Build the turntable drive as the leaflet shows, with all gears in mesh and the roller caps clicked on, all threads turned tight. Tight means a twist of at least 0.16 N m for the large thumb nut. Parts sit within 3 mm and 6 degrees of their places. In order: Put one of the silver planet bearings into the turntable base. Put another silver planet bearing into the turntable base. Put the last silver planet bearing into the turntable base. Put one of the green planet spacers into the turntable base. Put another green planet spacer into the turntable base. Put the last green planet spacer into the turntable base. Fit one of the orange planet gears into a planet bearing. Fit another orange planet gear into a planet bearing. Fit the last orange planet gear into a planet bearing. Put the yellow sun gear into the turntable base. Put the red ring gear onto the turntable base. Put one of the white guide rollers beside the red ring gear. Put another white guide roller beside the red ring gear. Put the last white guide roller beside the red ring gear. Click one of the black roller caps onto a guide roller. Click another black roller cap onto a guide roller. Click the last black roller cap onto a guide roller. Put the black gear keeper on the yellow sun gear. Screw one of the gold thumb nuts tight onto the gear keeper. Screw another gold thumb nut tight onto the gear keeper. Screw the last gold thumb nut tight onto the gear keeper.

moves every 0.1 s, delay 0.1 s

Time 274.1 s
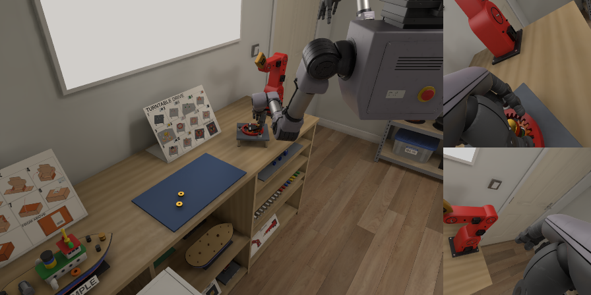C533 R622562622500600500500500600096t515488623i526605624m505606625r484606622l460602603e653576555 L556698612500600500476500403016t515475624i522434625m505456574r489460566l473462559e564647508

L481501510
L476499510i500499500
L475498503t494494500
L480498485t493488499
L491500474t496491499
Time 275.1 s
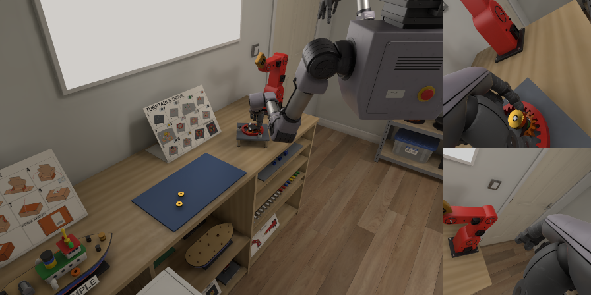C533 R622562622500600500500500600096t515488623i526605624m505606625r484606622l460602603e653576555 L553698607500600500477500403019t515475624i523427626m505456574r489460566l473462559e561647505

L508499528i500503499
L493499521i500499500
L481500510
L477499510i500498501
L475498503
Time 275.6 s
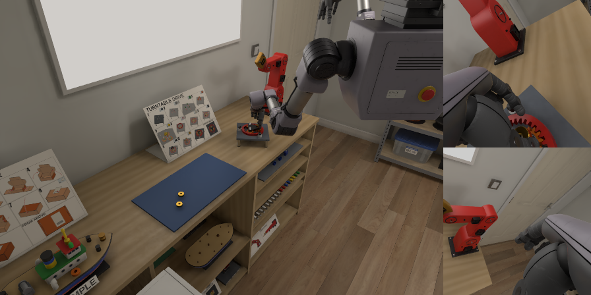C533 R622562621500600500500500600096t515488623i526605624m505606625r484606622l460602603e653576555 L553699615501600499477499403025t521484625i522432625m505456574r489460566l473462559e563644514

L480498485t493488499
L492501474t497493499
L508502478t500498500
L519500489t501501500
L525502488i499506498
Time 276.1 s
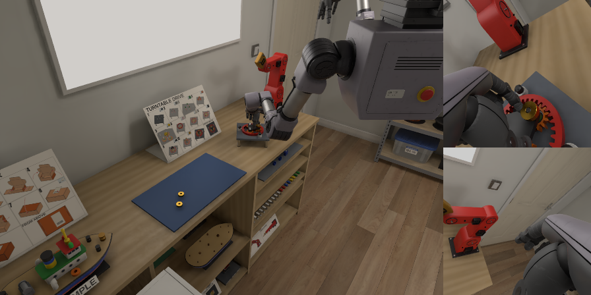C533 R621562622500600500500500600096t515488623i526605624m505606625r484606622l460602603e653576555 L547698609499600501477501403019t514474624i523424627m505456574r489460566l473462559e557646507

L522503492t501501500i499511498
L510502506i499511498
L499498517i500504500
L491499514i500499500
L488501506i500497501
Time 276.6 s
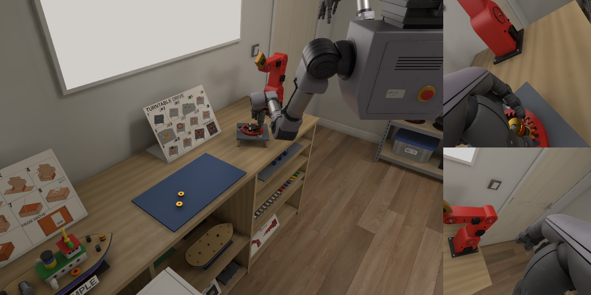C533 R622562622500600500500500600096t515488623i526605624m505606625r484606622l460602603e653576555 L554698611500600500476500403015t515475624i522434625m505456574r489460566l473462559e563647508

hold
hold
hold
hold
Lt500497500i500504500
L500500500t500495500i500506500
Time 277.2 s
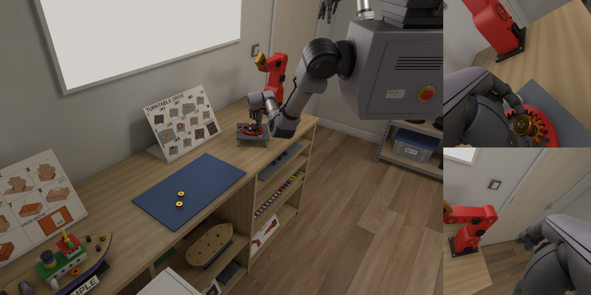C533 R622562622500600500500500600096t515488623i526605624m505606625r484606622l460602603e653576555 L551698612500600500476500403017t515475624i522431626m505456574r489460566l473462559e561645510

Li500506500
Lt500496500i500501499
Lt500492498i499510497m500500499
Lt502477492i498525490m500500497r500500497l500500498
Lt504465484i497537481
Lt505461481i497540477m500500497r500500497l500500497
L500499500500504500500i497539478m500500497r500500497
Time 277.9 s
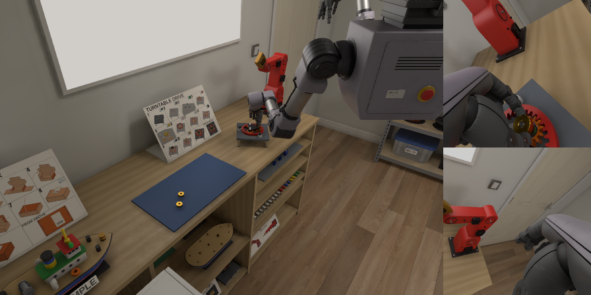C533 R622562622500600500500500600096t515488623i526605624m505606625r484606622l460602603e653576555 L551699612500600500476500403009t515470624i522437625m505456572r489460564l473462558e561645510

L500499500500511500500t506464483i497537479m500500497l500500498
L499499501500514500500t506467486i497535482m500500497r500500497l500500498
L500499501500511500500t506471488i498532485m500500497r500499497l500500498
L500499501500508500500t504474490i497528488m500500497l500500498
L500500500500506500500t503478492i498525490m500500497r500499497l500499498
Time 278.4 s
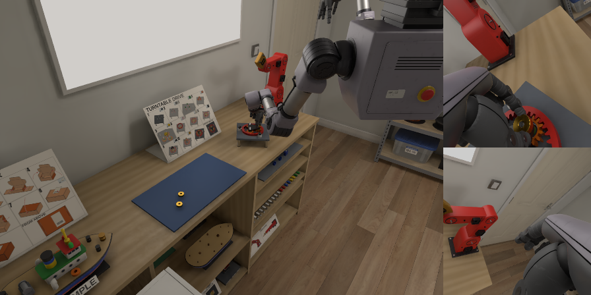C533 R622562622500600500500500600096t515488623i526605624m505606625r484606622l460602603e653576555 L551698612500600500462500408009t515470624i522436626m505456567r489460559l473462555e558644512

L500500500500506500500t502481493i498522491m500500497r500499498l500499498
L500500500500507500500t501483495i498520493l500499498
L500500500500506500500t501483495i498519493m500499498r500499499
L500500500500506500500t501478493i498524491r500499499l500499499
L500500500500506500500t501476492i498525490
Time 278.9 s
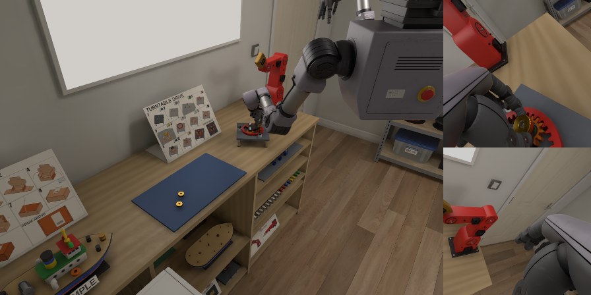C533 R622562622500600500500500600096t515488623i526605624m505606625r484606622l460602603e653576555 L551698612500600501452500412011t516471624i522436626m505456563r488458556l472461552e557643514

L500500500500506500500t502474491i498526489l500499499
L499500500500507500500t501475491i498525489
L498499501500506500500t502477492i498523490
L498499501500508500500i498522491
L498499502500513500500t502478492i498521491
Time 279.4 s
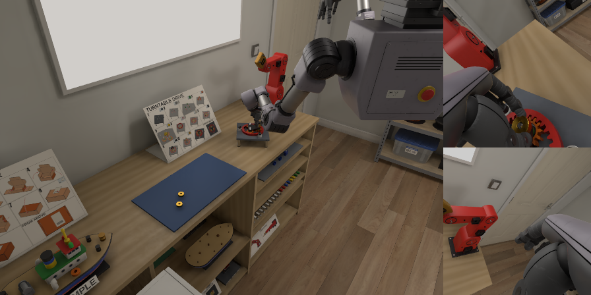C533 R622562622500600500500500600096t515488623i526605624m505606625r484606622l460602603e653576555 L552699612500600500443501418010t515471624i522438626m505455563r488457556l472460551e555641516

L498499502500517500500t501479493
L499499502500518500500
L499499502500515501500
L499499502500511501500
L499499502500508500500t498478492
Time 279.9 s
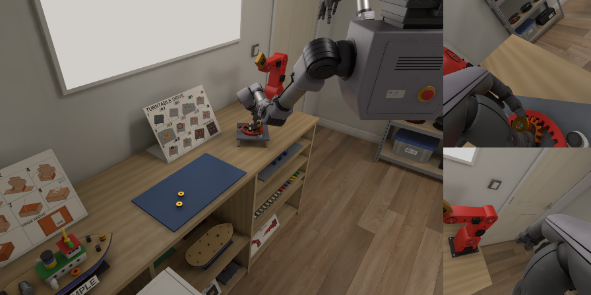C533 R622562622500600500500500600096t515488623i526605624m505606625r484606622l460602603e653576555 L552699612500600500423500436010t518471624i522438626m505455563r488457556l472460551e553637523

L499499502500506500500
L499499502500506500500t498476492i498522491
L499500501500506500500
L499499501500506500500
L500499500500506500500
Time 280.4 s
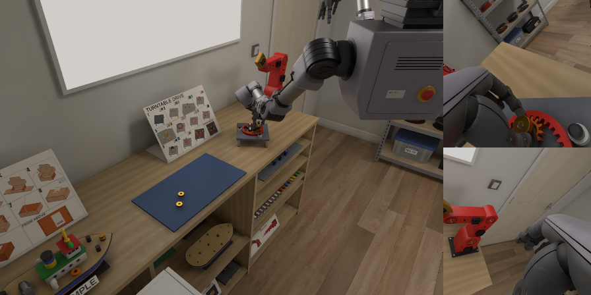C533 R622562622500600500500500600096t515488623i526605624m505606625r484606622l460602603e653576555 L552699612500600500416500446010t515471624i522438626m505455563r488457556l472460551e553634527

L500500500500507500500
L499500501500507500500
L500500501500506500500t500478492
L500500500500506501500
L500500500500506501500
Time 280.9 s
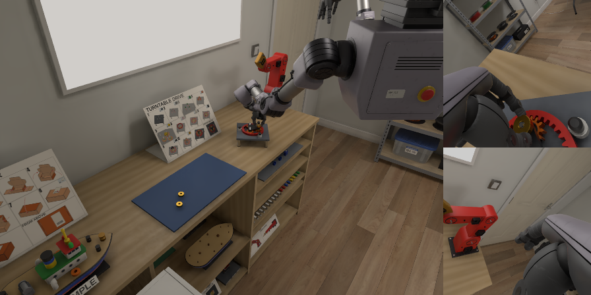C533 R622562622500600500500500600096t515488623i526605624m505606625r484606622l460602603e653576555 L552699612501600500411501455010t515471624i522437626m505455563r488457556l472460551e553630531

L500500500500507500500
L500500500500507500500
L500500500500498500500
hold
hold
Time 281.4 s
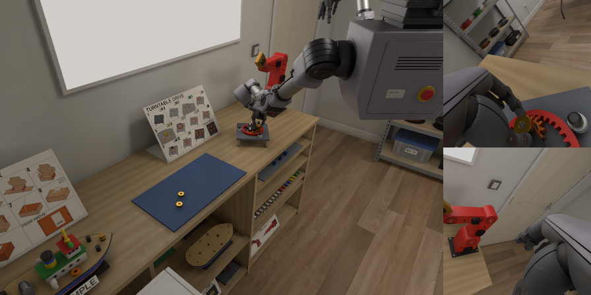C533 R622562622500600500500500600096t515488623i526605624m505606625r484606622l460602603e653576555 L552699612500600500408500460010t515471624i522438626m505455563r488457556l472460551e553629533

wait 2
Lt500488497i499512496
Lt500499500i500501500
Lt500501500i500499500
hold
L500500500t500500499i500500499
Lt500501500i500499500
Lt499504500i500496500
hold
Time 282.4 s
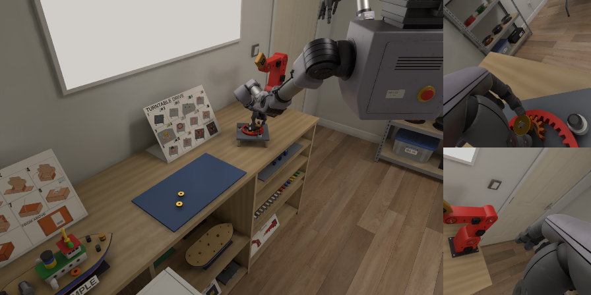C533 R622562622500600500500500600096t515488623i526605624m505606625r484606622l460602603e653576555 L552699612500600500409500459014t515474624i522435626m505455563r488457556l472460551e553629532

Lt500502500i500497500m500501502r500501502l500501502
Lm500501506r500501505l500501504
L500496500t501499500m500502507r500501505l500501504
L500488500m500501507r500501505l500501505
L497482497500498500500t500502501i500497500m500500506r500501505l500501504
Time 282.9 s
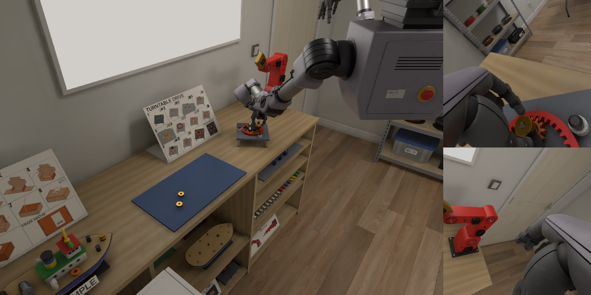C533 R622562622500600500500500600096t515488623i526605624m505606625r484606622l460602603e653576555 L552697612500600500409500459017t515476624i522431626m505457569r488459560l473461555e553629532

L492480491500494500500r500501505l500501504
L484485481500487500500t500502500
L475492467500478500500m500500501
L467499456500471500500
L463501451500468499500t500501500
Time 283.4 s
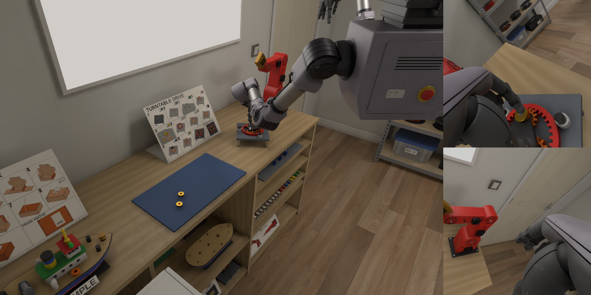C533 R622562622500600500500500600096t515488623i526605624m505606625r484606622l460602603e653576555 L543690602499600501422500438021t515478624i523428626m505457574r489460566l473462559e545638515

L461501450500466499500
L460502449500465499500
L462504450500466499500
L461506449500466500500
L461507449501466500500
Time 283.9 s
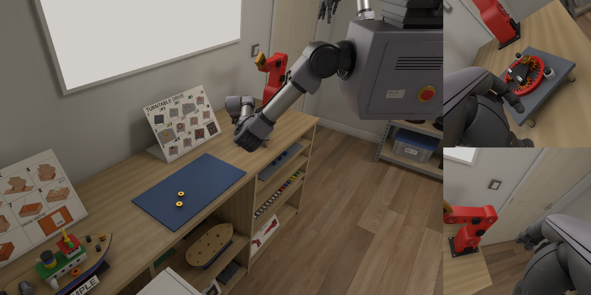C533 R622562622500600500500500600096t515488623i526605624m505606625r484606622l460602603e653576555 L523691575500600500473499404022t515479624i523428626m505457574r489460566l473462559e523636475

L461508450501466500500
L461509450500467500500
L461511449500466500500
L460512449501466500500
L460512450501466500500
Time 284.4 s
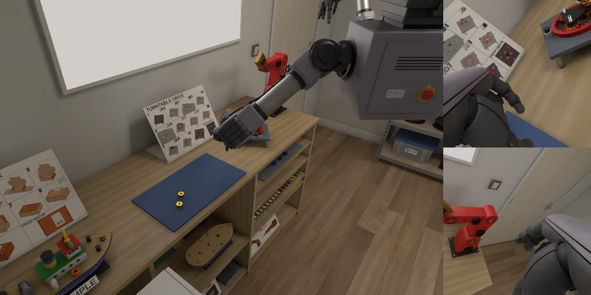C533 R622562622500600500500500600096t515488623i526605624m505606625r484606622l460602603e653576555 L502695549500600500535500406022t515479624i523428626m505457574r489460566l473462559e509617451

L460512450500466501500
L461512451500467501500
L462511451500467500500
L461510451500466500500
L460511450500466500500
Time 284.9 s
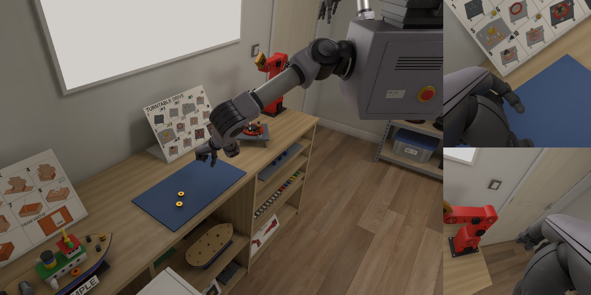C533 R622562622500600500500500600096t515488623i526605624m505606625r484606622l460602603e653576555 L481701522500600501583500444022t515479624i523428626m505457574r489460566l473462559e503603444

L461511450499466500500
L461511450499466500500
L464510454499468500500
L468509459500472500500
L476507469500479501500
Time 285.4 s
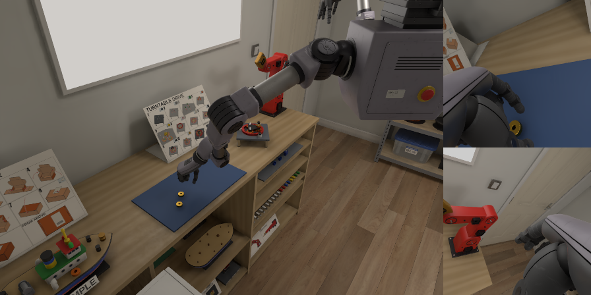C533 R622562622500600500500500600096t515488623i526605624m505606625r484606622l460602603e653576555 L460707496500600500600500502022t515479624i523428626m505457574r489460566l473462559e502599443

L486504481499487501500
L494502492499494500500
hold
hold
L501500500
L500503500
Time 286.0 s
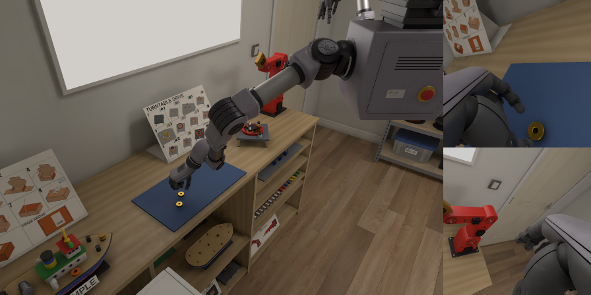C533 R622562622500600500500500600096t515488623i526605624m505606625r484606622l460602603e653576555 L455708490500600500598500518022t515479624i523428626m505457574r489460566l473462559e503600443

L499511501
L499516502
L500516502
L500514501t500498500i500502500
L501510500
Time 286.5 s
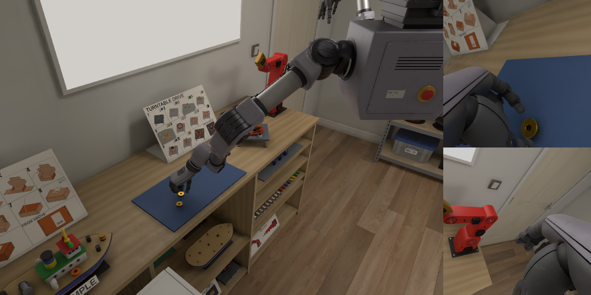C533 R622562622500600500500500600096t515488623i526605624m505606625r484606622l460602603e653576555 L455714490500600500598500517022t515479624i523428626m505457574r489460566l473462559e508609442

L501507500t500497500i499504500
L499504500t500495500i499506500
Li499506500
L500501500t500495500i499506500
Lt500496500i499507500
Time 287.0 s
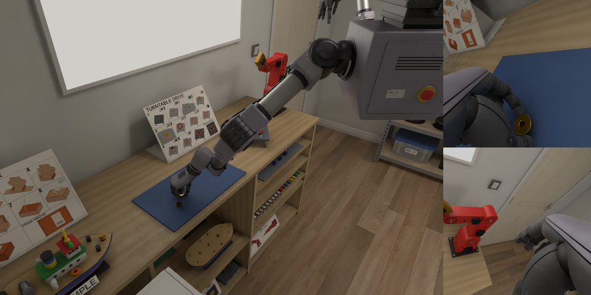C533 R622562622500600500500500600096t515488623i526605624m505606625r484606622l460602603e653576555 L455717490500600500598500517013t515474624i522434626m505457574r489460566l473462559e511614442

Lt501498500i500504499
Lt501493498i499509497m500500499r500500499l500500499
Lt502487496i499514494m500500497r500500497l500500497
Lt502486496i499515495
Lt502485496i499515495m500500497r500500497
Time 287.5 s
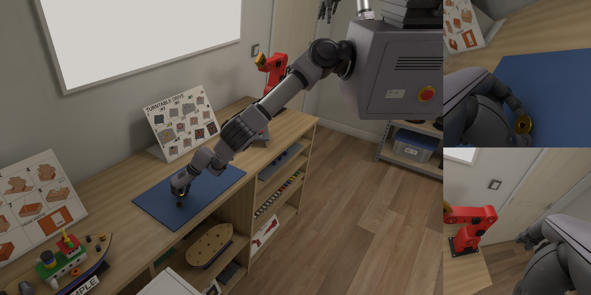C533 R622562622500600500500500600096t515488623i526605624m505606625r484606622l460602603e653576555 L455718490500600500598500517010t515472624i522437626m505457573r489460565l473462558e511614442

Lm500500497r500500497l500500498
L500495500m500500497l500500498
L500484500m500500497r500500497l500500498
L502474505500501500500m500500497l500499498
L509471514500502500500t504485496m500500497r500499497l500499498
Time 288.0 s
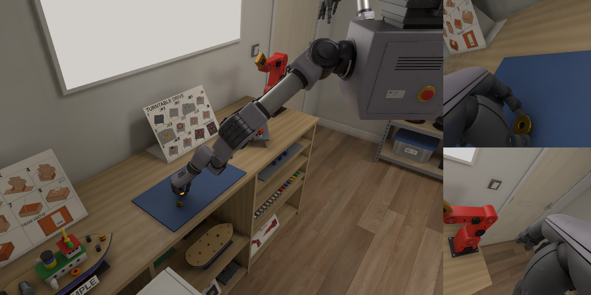C533 R622562622500600500500500600096t515488623i526605624m505606625r484606622l460602603e653576555 L455715490500600500598500517010t513472624i522438626m505457568r489460560l473462554e509610442

L520475527500505499500
L530482540500507499500m500500497r500499498l500499498
L535488548500509500500
L538491552500510500500m500499498r500499499
L538491552500510500500
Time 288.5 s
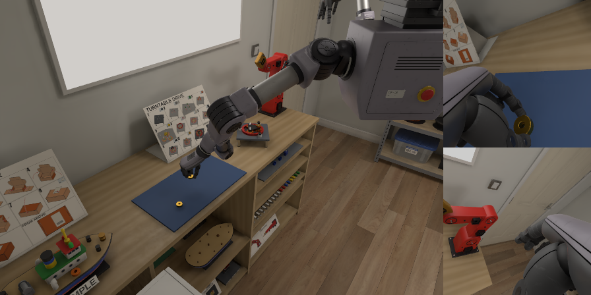C533 R622562622500600500500500600096t515488623i526605624m505606625r484606622l460602603e653576555 L466703506499600500600501507010t514472624i522438626m505456564r488458557l472461552e502602446

L537490552500510500500
L537490551500510500500
L537490551500509500500
L537491551500509500500
L537491552500510500500
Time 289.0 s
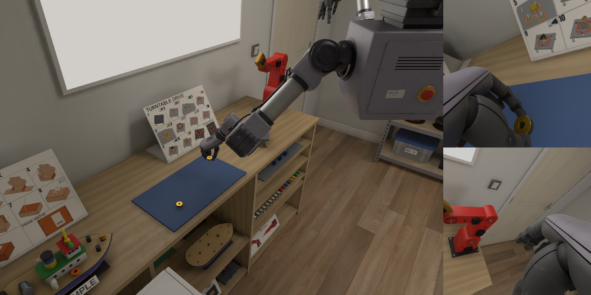C533 R622562622500600500500500600096t515488623i526605624m505606625r484606622l460602603e653576555 L487698534499600500599501489010t514472624i522438626m505456563r488458556l472460551e518627452

L536491550500510500500
L537490551500510500500
L538490552501509500500
L537491551501509500500
L537493552500510500500
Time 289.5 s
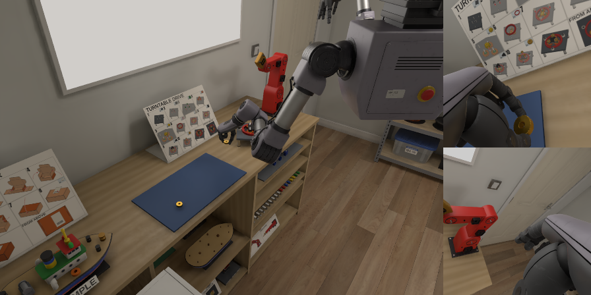C533 R622562622500600500500500600096t515488623i526605624m505606625r484606622l460602603e653576555 L507692561500600500596500472010t514472624i522438626m505456563r488458556l472460551e541647472

L536494551500510500500
L538496552500510500500
L538498552501510500500
L536499549501509500500
L533500545501508500500t505485496m500499500r500499499l500499499
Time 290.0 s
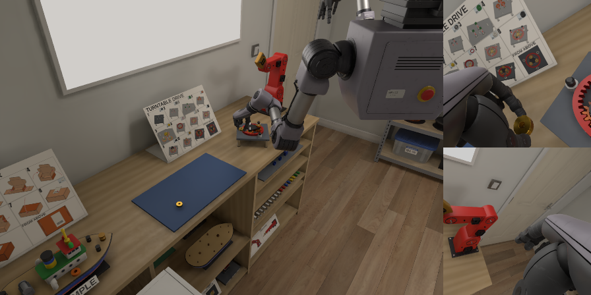C533 R622562622500600500500500600096t515488623i526605624m505606625r484606622l460602603e653576555 L527690589500600499589500455010t514472624i522438626m505456563r488458556l472460551e563650497

L525505535500506500500
L515512520500504500500
L506514508
L502509502
hold
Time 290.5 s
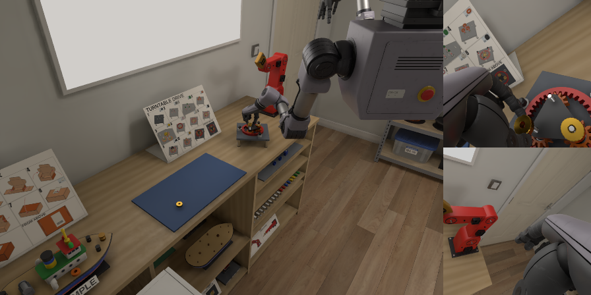C533 R622562622500600500500500600096t515488623i526605624m505606625r484606622l460602603e653576555 L539694604499600499584500446011t515472624i522438626m505455563r488457556l472459550e573646511

hold
hold
hold
L499501501501500499500
hold
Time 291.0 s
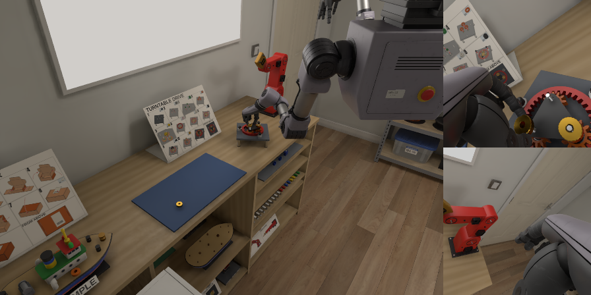C533 R622562622500600500500500600096t515488623i526605624m505606625r484606622l460602603e653576555 L539694605500600500584500446011t515472624i522438626m505455563r488457556l472459550e573647510

L500502500
L501503500
L500504500
L500504500
L500504500
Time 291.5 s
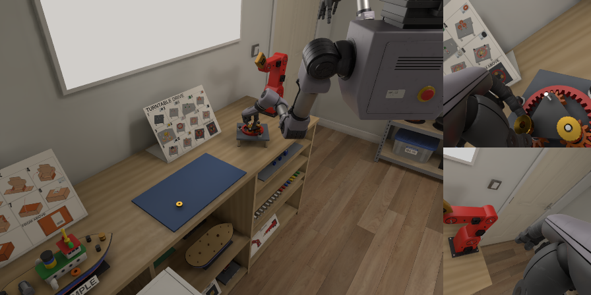C533 R622562622500600500500500600096t515488623i526605624m505606625r484606622l460602603e653576555 L539696605500600501584500446011t515472624i522438626m505455563r488457556l472459550e573647510

L500504500
L500504500
hold
L500501500t502485496
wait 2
L500500499t502488497i499511496
L499500498t501495499i500504499
L499501497t500501500i500499500
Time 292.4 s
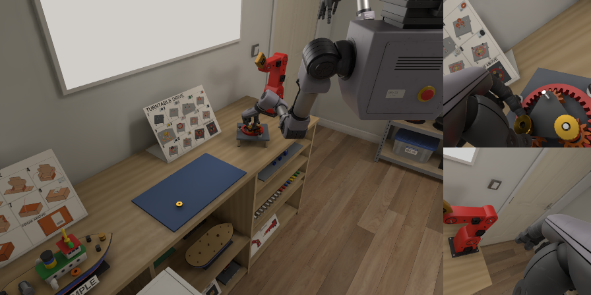C533 R622562622500600500500500600096t515488623i526605624m505606625r484606622l460602603e653576555 L539697605500600501584500446011t515472624i522438626m505455563r488457556l472459550e573647510

L498501497
L495501494t500501500
L494500492t500501500i500500499
L500499488t500503500i500498500
L507500486i501495500m500501503r500501502l500501502
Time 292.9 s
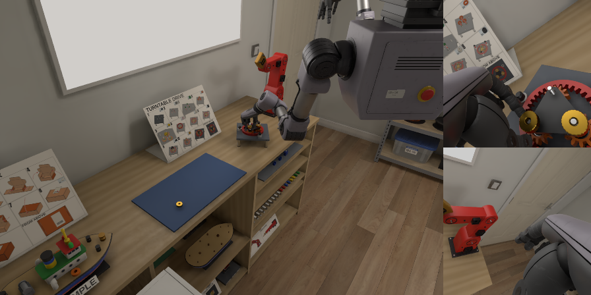C533 R622562622500600500500500600096t515488623i526605624m505606625r484606622l460602603e653576555 L537698602500600501584500446013t515473624i522436626m505455563r488457556l472459550e571647508

L512500497t500502500m500501506r500501505l501502505
L514500511r500501505l501503505
L517499519500501500500m500501505r500501505l500501504
L518500520r500502503
L502501521i499510499r500501502
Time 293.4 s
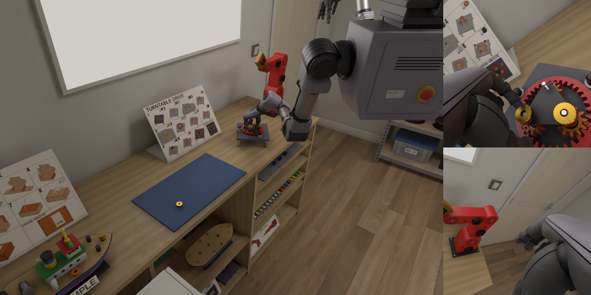C533 R621562622500600500500500600096t515488623i526605624m505606625r484606622l460602603e653576555 L542697603500600500584500446021t515476624i523423627m505456569r488458561l473462556e575647508

L482500521500500500500i499509499
L476498510i500502500m500500502r500500501l500500501
L482499492i500499500m500500503r500501502l500501502
L484501482t499498500
L482501480t495496499
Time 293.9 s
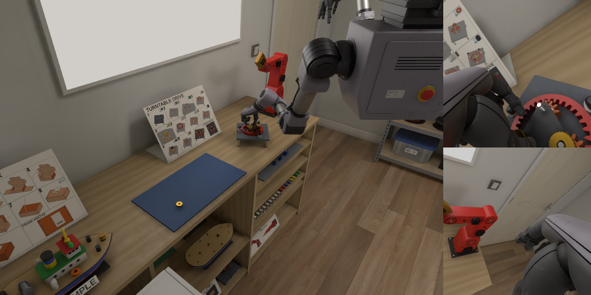C533 R622562622500600500500500600096t515488623i526605624m505606625r484606622l460602603e653576555 L538697609501600501584500446020t519479625i522433626m505457572r489460564l473462557e572645515

L496501476t494490499
L516500478t496488498
L525502492t500497500r500500501l500500501
L519501509t501501500
L517499518m500500501
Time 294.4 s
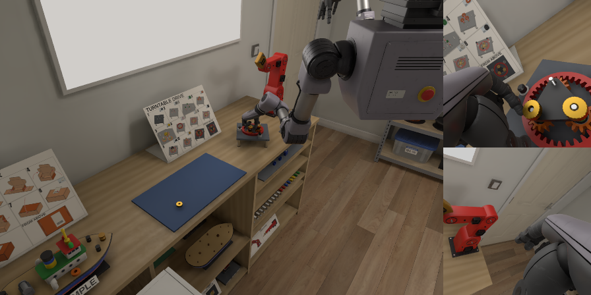C533 R622562621500600500500500600096t515488623i526605624m505606625r484606622l460602603e653576555 L539698599500600500584500446015t513473624i522431626m505457573r489460565l473463559e573649505

L519500520
L503501521i499510498
L482500521i499509498
L475498509i500501500
L482499492
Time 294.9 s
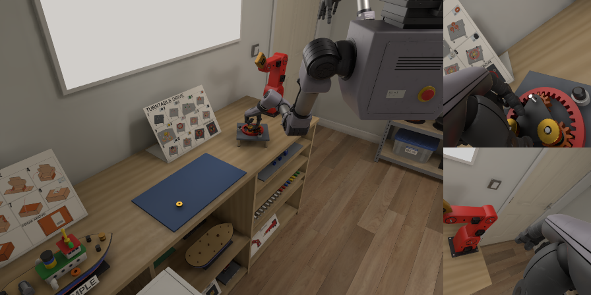C533 R622562622500600500500500600096t515488623i526605624m505606625r484606622l460602603e653576555 L541698610500600500584500446016t515476624i522433625m505457574r489460566l473463559e574644515

L484502482t499498500i500498501
L482501480
L496501476t494490499
L516500478t497488499
L525502491t500497500
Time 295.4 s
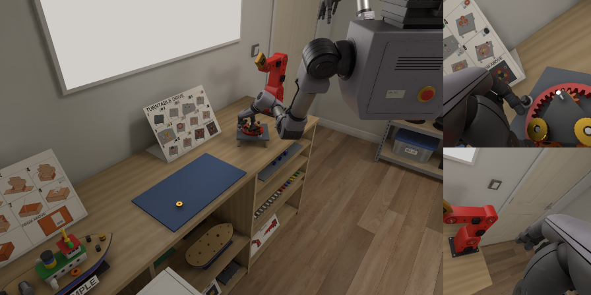C533 R621562622500600500500500600096t515488623i526605624m505606625r484606622l460602603e653576555 L534697602500600500584500446019t515478625i522431626m505457574r489460566l473463559e569647508

L518500508t501501500
L516499518
L519500521
L503501522i499510498
L482500521i499509498
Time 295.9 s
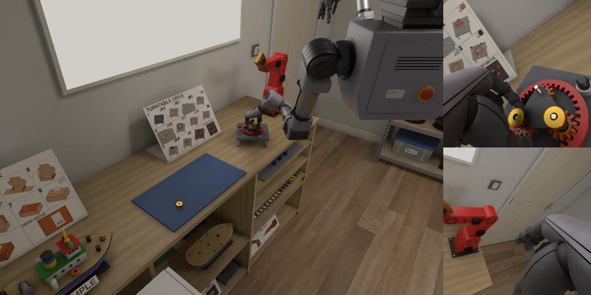C533 R622562622500600500500500600096t515488623i526605624m505606625r484606622l460602603e653576555 L544698605500600500584500446019t515475624i523426627m505457574r489460566l473463559e577647510

L475498509i500501500
L482499492
L483502481
L482502479i500499500
L496501476t494490499
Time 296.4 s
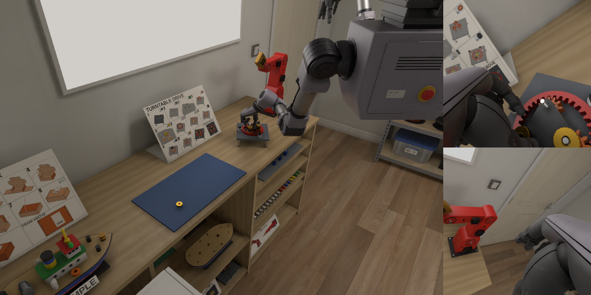C533 R622562622500600500500500600096t515488623i526605624m505606625r484606622l460602603e653576555 L537698607501600501584500446024t520484625i522432626m505457574r489460566l473463559e571645513

L516500478t497489499
L525501492t500497500
L518500509t501501500
L516499519
L519500521i500505499
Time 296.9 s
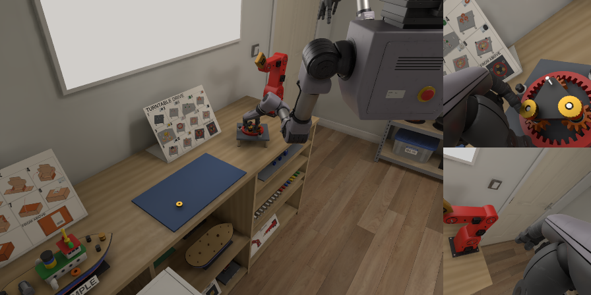C533 R621562621500600500500500600096t515488623i526605624m505606625r484606622l460602603e653576555 L540698600499600500584501446018t514474624i523427626m505457574r489460566l473463559e574648506

L503500522i499510499
L482500521i499509499
L475499508i500501500
L482500491
L484501482
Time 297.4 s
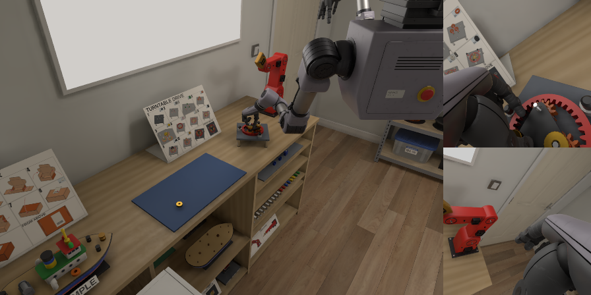C533 R622562622500600500500500600096t515488623i526605624m505606625r484606622l460602603e653576555 L539698610500600500584500446017t516477625i522434625m505457574r489460566l473463559e573644516

L483501480t495496499i500499500
L496501476t494490499
L516500478t496488498
L525502491t499497500
L519501508t501501500
